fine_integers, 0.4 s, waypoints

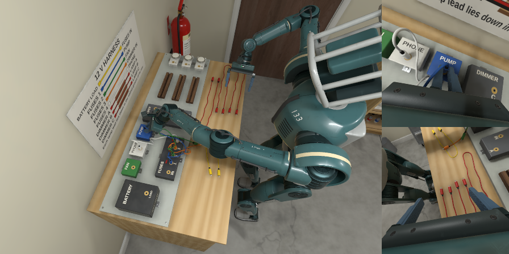R 305 -274 150, 4 62 -79, 100 -9 -2, 110. L 717 33 69, 60 10 -79, 17 -98 0, 13. Base. Camera 386 553 1019, 10 -52 -85, -98 -21 1
30521,-27441,14993,-19225,-17522,-6446,11000,71672,3300,6878,-29154,-2570,-9919,1257,0,0,0

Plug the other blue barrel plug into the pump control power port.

30525,-27429,14993,-19228,-17527,-6444,11000,71579,3259,5786,-29176,-2559,-9792,23,0,-1,0
